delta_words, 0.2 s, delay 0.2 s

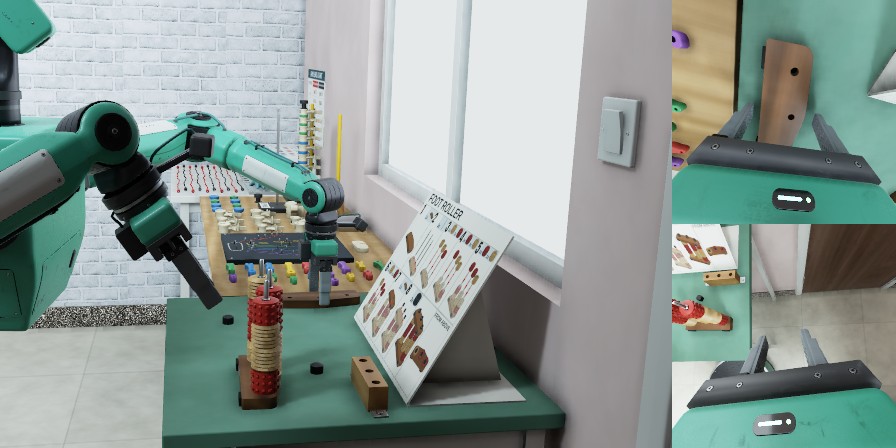R -142 270 914, 53 83 16, 30 0 -95, 49. L -21 498 1681, -1 100 1, 25 1 -97, 88. Camera 523, 1 20 98, 100 -3 0

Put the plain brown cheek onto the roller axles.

R right 0 L left 1 down 11
